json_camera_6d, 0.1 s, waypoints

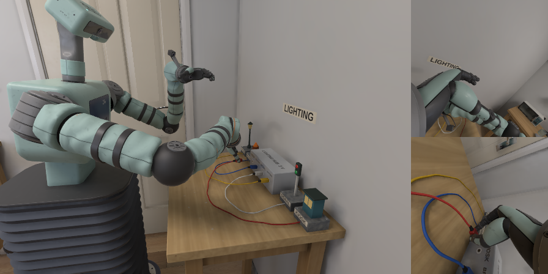R 127 86 822, 45 81 38, -14 -36 92, 3, tips 13 27 104, 14 47 106, 5 38 53. L -32 -195 664, -4 44 -90, -100 0 5, 81, tips 13 10 103, 18 -89 104, 3 -89 105. Base. Camera 1248, -2 -95 -31
{"right": {"position": [0.127, 0.086, 0.822], "rotation": [-0.880, 0.472, 0.049, -0.140, -0.357, 0.924], "gripper": 0.003, "thumb": [0.013, 0.027, 0.104], "index": [0.014, 0.047, 0.106], "middle": [0.005, 0.038, 0.053]}, "left": {"position": [-0.032, -0.195, 0.664], "rotation": [-0.025, -0.897, -0.441, -0.999, 0.004, 0.050], "gripper": 0.081, "thumb": [0.013, 0.010, 0.103], "index": [0.018, -0.089, 0.104], "middle": [0.003, -0.089, 0.105]}, "base": [0.000, 0.000, 0.000]}

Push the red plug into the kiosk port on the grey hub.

{"right": {"position": [0.130, 0.090, 0.823], "rotation": [-0.878, 0.476, 0.054, -0.138, -0.359, 0.923], "gripper": 0.000, "thumb": [0.014, 0.037, 0.101], "index": [0.015, 0.036, 0.101], "middle": [0.005, 0.037, 0.054]}, "left": {"position": [-0.032, -0.195, 0.663], "rotation": [-0.027, -0.897, -0.441, -0.999, 0.005, 0.050], "gripper": 0.081, "thumb": [0.013, 0.010, 0.103], "index": [0.018, -0.089, 0.104], "middle": [0.003, -0.089, 0.105]}, "base": [0.000, 0.000, 0.000]}
